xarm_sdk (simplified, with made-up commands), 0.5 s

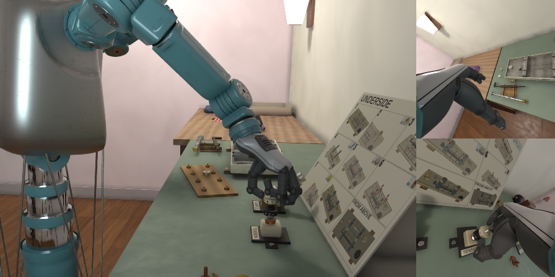R 156 -727 69, 0 0 -100, -4 -100 0, 24, tips 16 20 106, 17 74 108, 6 44 74. L 464 -91 348, 0 0 -100, -100 0 0, 96, tips 15 12 123, 21 -106 124, 4 -106 125. Base. Camera -416 -1132 332, 69 70 -19, 72 -70 2
right.set_servo_cartesian([156.0, -727.1, 68.8, 179.8, 0.2, -2.3])
right.set_gripper_position(216)
right.move_thumb(16.2, 19.6, 106.5)
right.move_index(16.7, 74.2, 107.5)
right.move_middle(5.7, 43.7, 73.9)
left.set_servo_cartesian([463.7, -91.3, 347.8, 180.0, 0.0, -89.9])
left.set_gripper_position(850)
left.move_thumb(15.2, 12.0, 123.1)
left.move_index(21.2, -105.7, 124.2)
left.move_middle(4.1, -106.2, 125.3)
base.move(0.0, 0.0, 0.0)

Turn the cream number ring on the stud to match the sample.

right.set_servo_cartesian([155.4, -727.5, 68.3, 180.1, 0.2, 17.6])
right.set_gripper_position(215)
right.move_thumb(16.3, 19.2, 106.5)
right.move_index(16.7, 73.9, 107.4)
right.move_middle(5.7, 43.8, 74.0)
left.set_servo_cartesian([463.9, -91.2, 347.3, 179.9, 0.0, -89.9])
base.move(-0.1, 0.2, 0.0)
